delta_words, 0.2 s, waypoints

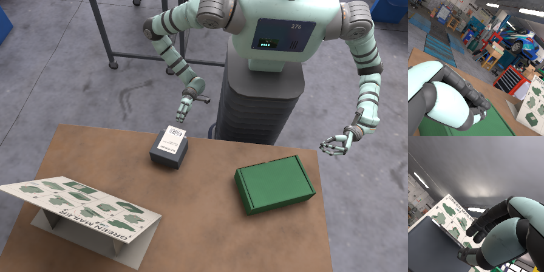R -52 942 641, -30 47 -83, -16 -88 -45, 17, tips 12 24 105, 18 54 105, 3 55 105. L 457 824 469, -99 10 0, 0 0 100, 0, tips 9 -35 102, 18 -38 104, 3 -42 106. Base. Camera 1023, 4 86 52, 100 -4 0

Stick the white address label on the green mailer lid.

R left 1 down 1 near 6 tipaway 0 close 1t500500500i500500500m500500500 L right 0 tipaway 0t501499499i500500500m500502499 B500500500
